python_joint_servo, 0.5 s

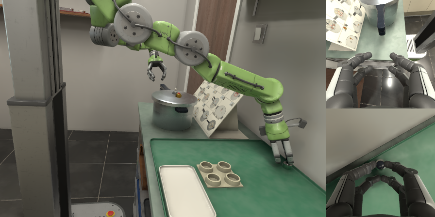R joints 4 44 18 12 150 62 -74, 741 -290 34, 37 -21 -91, -51 -86 -1, 14, tips 18 -15 146, 18 15 146, -18 6 142, -18 -8 143. L joints 55 9 68 13 108 -164 27, 403 443 152, 12 -66 -74, -99 -2 -14, 40, tips 18 28 147, 18 -28 147, -18 -28 146, -18 28 146. Torso joints 799. Base. Camera 163 -843 409, 21 92 -33, 98 -19 10
right.servo_j([0.071, 0.772, 0.315, 0.218, 2.620, 1.075, -1.293])
right.gripper.move(0.014)
right.move_thumb(0.018, -0.015, 0.146)
right.move_index(0.018, 0.015, 0.146)
right.move_middle(-0.018, 0.006, 0.142)
right.move_ring(-0.018, -0.008, 0.143)
left.servo_j([0.956, 0.155, 1.185, 0.233, 1.878, -2.869, 0.464])
left.gripper.move(0.040)
left.move_thumb(0.018, 0.028, 0.147)
left.move_index(0.018, -0.028, 0.147)
left.move_middle(-0.018, -0.028, 0.146)
left.move_ring(-0.018, 0.028, 0.146)
torso.move(0.799)
base.move(0.000, 0.000, 0.000)

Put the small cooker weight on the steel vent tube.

right.servo_j([0.064, 0.618, 0.454, 0.349, 2.590, 1.212, -1.360])
right.gripper.move(0.000)
right.move_thumb(0.018, -0.008, 0.143)
right.move_index(0.018, 0.003, 0.141)
right.move_middle(-0.018, 0.003, 0.141)
right.move_ring(-0.018, -0.004, 0.141)
left.servo_j([0.957, 0.154, 1.167, 0.250, 1.873, -2.865, 0.457])
torso.move(0.803)
